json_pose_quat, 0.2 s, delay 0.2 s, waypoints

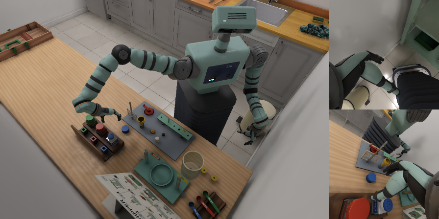R 131 -634 1013, -1 0 -100, 0 100 0, 68, tips 13 -1 104, 18 80 106, 4 80 105. L 308 153 755, -48 -43 -77, -70 -35 63, 81, tips 13 10 103, 18 -89 104, 3 -90 105. Base. Camera 813 -553 1896, -60 19 -78, 28 96 2
{"right": {"position": [0.131, -0.634, 1.013], "rotation": [0.003, 0.001, -1.000, 0.000], "gripper": 0.068, "thumb": [0.013, -0.001, 0.104], "index": [0.018, 0.080, 0.106], "middle": [0.004, 0.080, 0.105]}, "left": {"position": [0.308, 0.153, 0.755], "rotation": [0.325, 0.815, -0.468, -0.105], "gripper": 0.081, "thumb": [0.013, 0.010, 0.103], "index": [0.018, -0.089, 0.104], "middle": [0.003, -0.090, 0.105]}, "base": [0.000, 0.000, 0.000]}

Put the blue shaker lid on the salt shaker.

{"right": {"position": [0.131, -0.620, 1.006], "rotation": [0.003, 0.148, -0.989, 0.000], "thumb": [0.012, -0.002, 0.104], "index": [0.018, 0.080, 0.105]}, "left": {"position": [0.308, 0.154, 0.755], "rotation": [0.323, 0.815, -0.471, -0.102], "middle": [0.003, -0.089, 0.105]}}
